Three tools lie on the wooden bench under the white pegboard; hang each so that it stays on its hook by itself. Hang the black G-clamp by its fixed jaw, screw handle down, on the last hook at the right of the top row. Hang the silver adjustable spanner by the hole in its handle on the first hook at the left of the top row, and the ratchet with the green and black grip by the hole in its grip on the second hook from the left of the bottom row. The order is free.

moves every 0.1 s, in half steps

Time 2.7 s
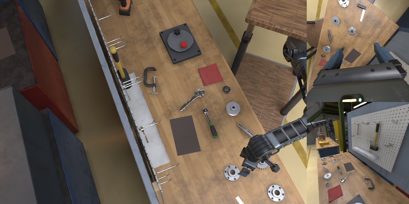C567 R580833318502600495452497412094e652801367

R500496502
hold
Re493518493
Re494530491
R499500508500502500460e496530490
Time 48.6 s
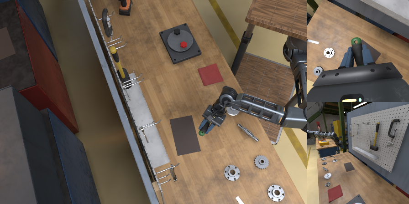C567 R539866366457582462419485557029e650816362

R447388464484536511500
R445388464482536511500
R444390465482536511500
R440392467480536511500
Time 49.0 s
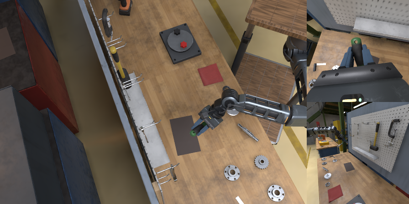C567 R528843358442573465439488578029e650810364

R434394470478536514500
R429402475476534514500
R428412479478530512500
R441436489483522509500
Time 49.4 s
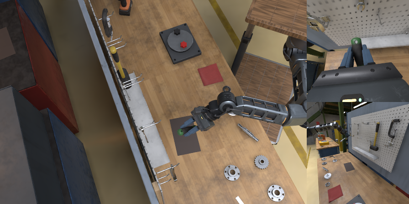C567 R513824352428562470459497591029e643808365

R461460496489514506500
R482480501494506503500
R492490503498502500500
hold
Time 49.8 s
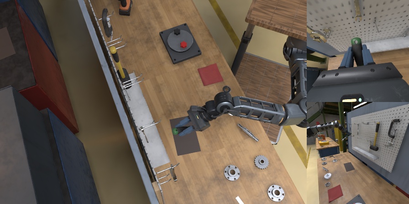C567 R508821351425559471464500593029e640808366

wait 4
R505498503
hold
hold
hold
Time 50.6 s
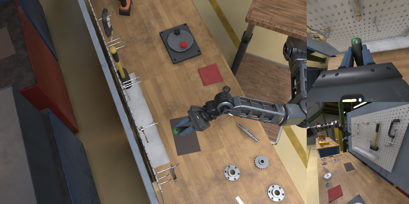C567 R509821351425560471464500593029e640808366

R495498509
R489502518
R479510534500500498500
R471516547
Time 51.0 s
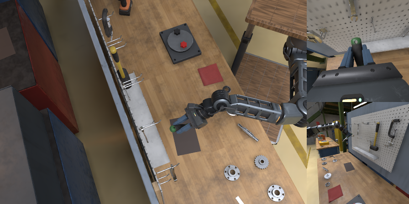C567 R505823356425560471464500593029e637808367

R464520555
R463520557502500498500
R465520556
R468518552502502498500
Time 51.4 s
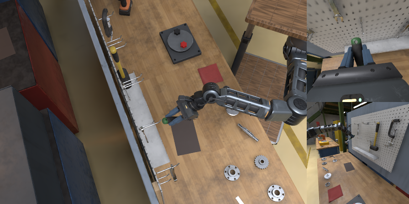C567 R497829367426561471464500593029e629808369

R476512538
R486504525500500498500
R494500513500500498500
hold
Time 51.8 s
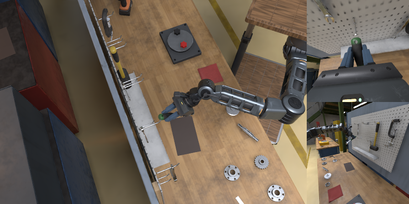C567 R494830371426561471464500593029e624809371

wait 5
R503496504
hold
R498494500
R489488496500500500500
